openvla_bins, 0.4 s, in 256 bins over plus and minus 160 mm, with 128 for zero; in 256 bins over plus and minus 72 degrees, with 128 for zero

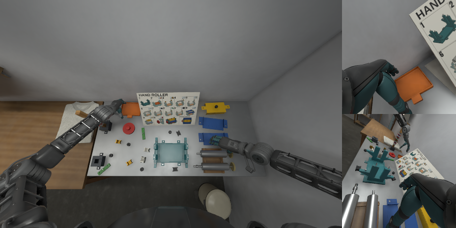R 295 199 696, 0 35 94, -85 -49 19, 96, tips 15 -12 123, 21 106 124, 4 106 125, -13 107 122. L -354 -30 853, 2 36 93, 1 93 -36, 96, tips 15 12 123, 21 -106 124, 4 -106 125, -13 -107 122. Base. Head 0 69. Camera 1724, 0 -36 -93

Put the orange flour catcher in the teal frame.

128 128 128 128 128 128 255 128 128 128 128 128 128 128 128 128 128 128 128 132 134 138 128 127 132 255 128 128 128 128 128 128 128 128 128 128 128 128 128 128 128 128 128
